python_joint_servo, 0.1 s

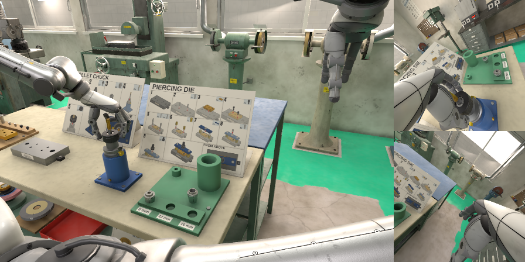R joints 80 92 -35 86 -88 96 -164, 545 -440 1250, 0 0 -100, 100 0 0, 104, tips 9 -10 133, 25 112 135, 7 113 135, -11 113 131. L joints 135 69 -131 127 109 -21 14, 566 155 1027, -1 0 -100, -60 80 0, 56, tips 13 -14 134, 26 -87 136, 7 -87 135, -10 -43 71. Torso joints 624. Base. Camera -2 -413 1400, 81 38 -44, 41 -91 -3
right.servo_j([1.403, 1.609, -0.606, 1.494, -1.536, 1.678, -2.856])
right.gripper.move(0.104)
right.move_thumb(0.009, -0.010, 0.133)
right.move_index(0.025, 0.112, 0.135)
right.move_middle(0.007, 0.113, 0.135)
right.move_ring(-0.011, 0.113, 0.131)
left.servo_j([2.349, 1.209, -2.287, 2.225, 1.898, -0.364, 0.243])
left.gripper.move(0.056)
left.move_thumb(0.013, -0.014, 0.134)
left.move_index(0.026, -0.087, 0.136)
left.move_middle(0.007, -0.087, 0.135)
left.move_ring(-0.010, -0.043, 0.071)
torso.move(0.624)
base.move(0.000, 0.000, 0.000)

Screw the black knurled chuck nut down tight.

right.servo_j([1.407, 1.606, -0.606, 1.493, -1.538, 1.681, -2.855])
left.servo_j([2.470, 1.145, -2.511, 2.290, 1.438, -0.245, 0.829])
left.move_thumb(0.013, -0.015, 0.134)
left.move_index(0.025, -0.087, 0.136)
left.move_middle(0.007, -0.086, 0.135)
